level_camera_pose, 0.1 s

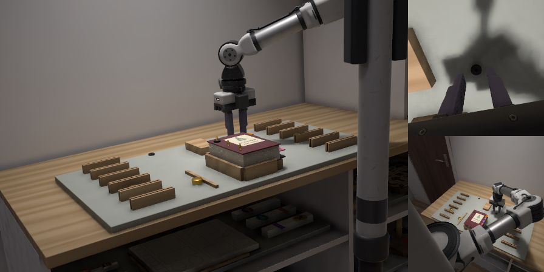R 63 365 1384, 0 100 0, 85 0 53, 32. Base. Camera 418, -2 26 97, 100 8 0
R516591596500600500585500553032 B500500500

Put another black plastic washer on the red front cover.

R516596596500600500585500552032
